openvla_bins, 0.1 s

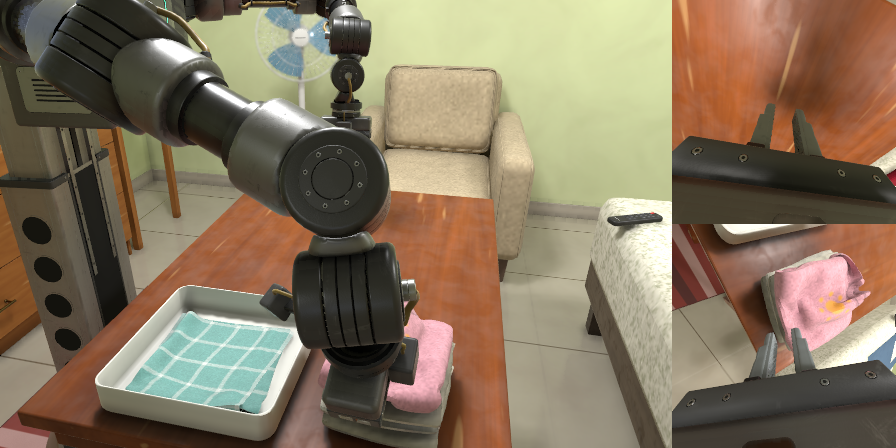R 41 170 544, 15 57 81, 25 -81 53, 20. L 21 -123 1189, -1 95 31, 99 6 -14, 24. Camera 510, 0 -90 -44

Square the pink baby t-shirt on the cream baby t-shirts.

128 127 127 128 128 128 47 128 128 128 128 128 128 57
